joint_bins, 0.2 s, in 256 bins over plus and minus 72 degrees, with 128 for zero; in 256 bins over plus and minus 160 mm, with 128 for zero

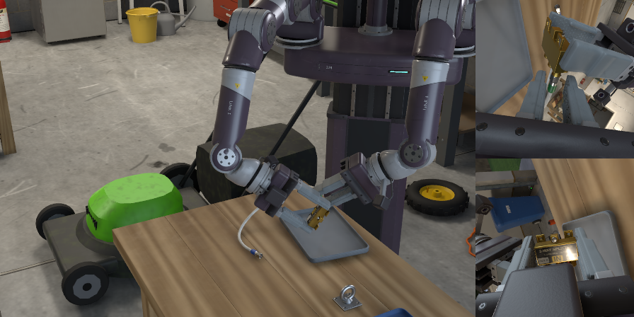R joints 9 81 5 67 -114 -66 109, 523 -72 105, -2 85 -53, 17 -52 -84, 54. L joints -10 59 32 69 -95 -55 -55, 470 -65 120, -2 -83 -56, 19 -55 81, 25. Torso joints 846. Camera 1724 68 818, -87 -22 -43, -24 97 -2

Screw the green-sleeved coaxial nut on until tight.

128 128 128 128 128 128 128 120 133 142 130 116 136 105 112 69 128
